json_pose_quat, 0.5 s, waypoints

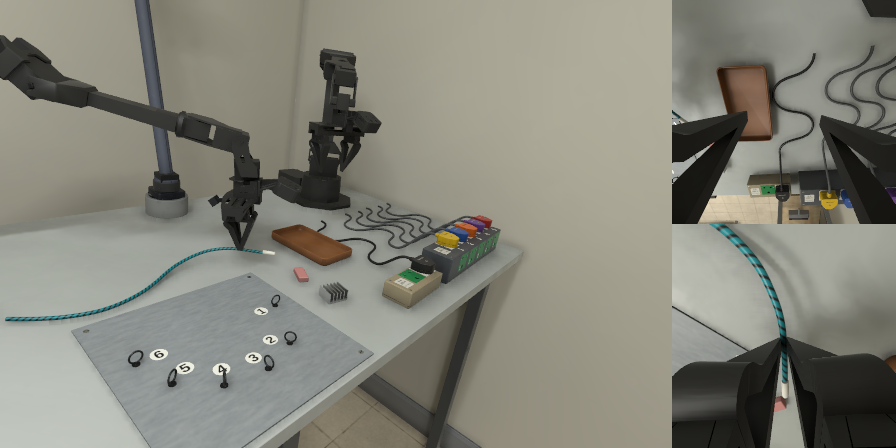R 335 15 42, 3 6 -100, -72 69 2, 4. L 296 277 176, 1 -1 -100, 3 100 -1, 66. Camera 946 -368 368, -65 68 -34, 68 72 13
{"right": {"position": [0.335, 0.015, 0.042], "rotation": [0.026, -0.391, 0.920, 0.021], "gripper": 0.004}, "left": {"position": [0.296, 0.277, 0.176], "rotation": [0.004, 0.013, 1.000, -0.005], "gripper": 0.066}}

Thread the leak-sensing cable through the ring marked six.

{"right": {"position": [0.319, -0.007, 0.136], "rotation": [0.028, -0.306, 0.951, 0.037], "gripper": 0.000}, "left": {"rotation": [0.004, 0.014, 1.000, -0.005]}}
